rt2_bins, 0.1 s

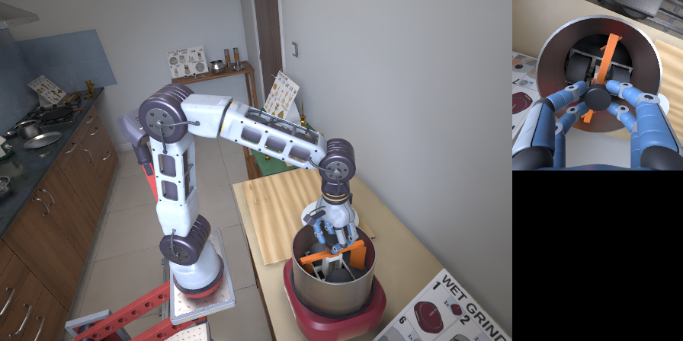R 677 -205 269, 0 -1 -100, -31 95 0, 26, tips 18 -22 146, 18 20 147, -18 20 147, -18 -20 146. Base. Camera 419 -671 870, 14 81 -56, 96 -25 -12

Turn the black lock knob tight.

0 128 128 128 128 127 109 217 128 129 128 128 129 128 128 127 128 128 129 128 128 128 128
